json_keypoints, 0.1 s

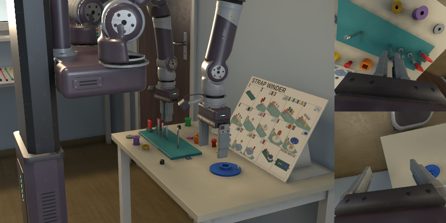R 295 -257 172, 0 0 -100, 0 100 0, 94. L 401 284 95, -1 -1 -100, -25 97 0, 17. Base. Camera -324 -1292 629, 40 87 -28, 91 -42 0
{"right": {"points": [295.1, -257.1, 291.5, 294.9, -313.9, 171.4, 294.9, -199.9, 171.6]}, "left": {"points": [401.6, 284.5, 214.6, 395.9, 301.3, 94.5, 405.2, 266.0, 94.7]}, "base": [0.0, 0.0, 0.000]}

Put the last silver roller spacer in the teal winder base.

{"right": {"points": [295.3, -257.4, 291.3, 295.0, -314.2, 171.2, 295.0, -200.2, 171.4]}, "left": {"points": [401.8, 285.0, 204.6, 398.4, 294.7, 84.7, 403.6, 275.4, 84.6]}, "base": [0.1, 0.1, 0.000]}
